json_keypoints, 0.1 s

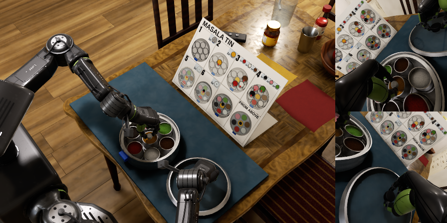R 470 -278 48, 0 1 -100, 94 34 1, 13, tips 15 27 124, 15 66 125, 6 43 69, -10 40 61, -21 40 55. L 448 -40 75, 0 0 -100, -94 34 0, 6, tips 16 -31 124, 16 -60 125, 7 -45 63, -10 -43 56, -22 -42 51. Base. Camera 38 -652 1158, 38 48 -79, 77 -63 0
{"right": {"points": [469.8, -279.0, 168.5, 455.1, -283.8, 48.3, 485.6, -272.6, 48.6], "thumb": [15.1, 27.0, 124.2], "index": [15.0, 65.8, 125.2], "middle": [6.4, 43.4, 68.7], "ring": [-9.8, 40.0, 61.0], "little": [-21.0, 40.0, 54.9]}, "left": {"points": [448.4, -40.2, 195.2, 435.7, -35.4, 75.2, 460.4, -44.5, 75.1], "thumb": [15.9, -31.2, 124.1], "index": [15.6, -60.0, 125.5], "middle": [6.8, -45.1, 62.8], "ring": [-10.3, -43.0, 56.0], "little": [-22.0, -42.0, 51.0]}, "base": [0.0, 0.0, 0.000]}

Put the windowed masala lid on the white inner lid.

{"right": {"points": [469.5, -279.4, 201.1, 461.1, -281.9, 81.0, 479.9, -275.0, 81.2], "thumb": [17.1, 48.3, 118.0], "index": [18.0, 45.2, 118.1], "middle": [6.4, 43.4, 65.7], "ring": [-9.9, 40.1, 58.9], "little": [-20.9, 40.0, 53.4]}, "left": {"points": [447.9, -39.6, 194.2, 433.7, -34.4, 74.3, 461.2, -44.5, 74.2], "thumb": [15.9, -28.2, 124.1], "index": [14.6, -63.0, 125.5], "middle": [6.7, -44.6, 63.1], "ring": [-10.6, -42.6, 55.6], "little": [-21.4, -41.3, 51.1]}, "base": [0.0, 0.1, 0.000]}
